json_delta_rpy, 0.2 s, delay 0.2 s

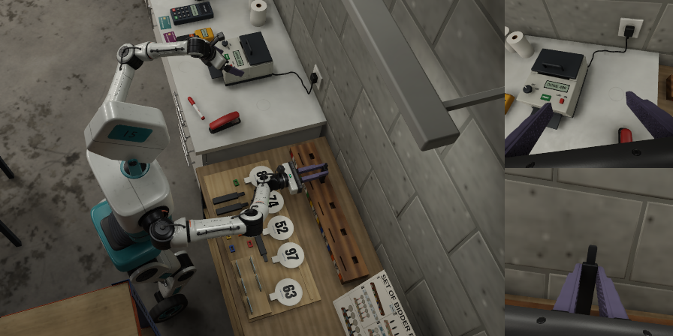R 768 -232 143, 97 -23 0, -23 -97 0, 25. L 618 292 361, 61 9 -79, 14 -99 0, 128. Base. Camera -86 -936 2058, 27 39 -88, 86 -51 4

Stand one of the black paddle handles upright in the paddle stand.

{"right": {"position": {"x": 0.0, "y": -0.6, "z": -5.5}, "grip": 0.00}}
